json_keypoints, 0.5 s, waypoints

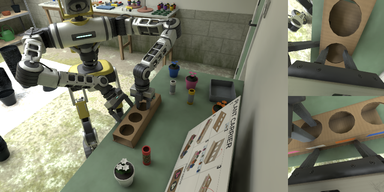R 416 102 19, 47 43 -77, 68 -73 0, 110. L 422 184 43, -1 -1 -100, 73 68 -1, 46. Base. Camera 1078 -55 664, -74 28 -62, 38 93 -3
{"right": {"points": [360.1, 50.3, 111.0, 372.2, 150.2, 18.9, 460.4, 54.7, 18.6]}, "left": {"points": [423.5, 185.0, 162.8, 446.3, 206.4, 42.3, 398.0, 161.5, 43.2]}, "base": [0.0, 0.0, 0.000]}

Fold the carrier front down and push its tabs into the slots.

{"right": {"points": [361.6, 52.8, 111.5, 375.8, 153.0, 20.0, 462.6, 56.2, 19.7]}, "left": {"points": [416.5, 179.5, 152.2, 445.5, 206.7, 33.5, 393.1, 157.9, 31.1]}}
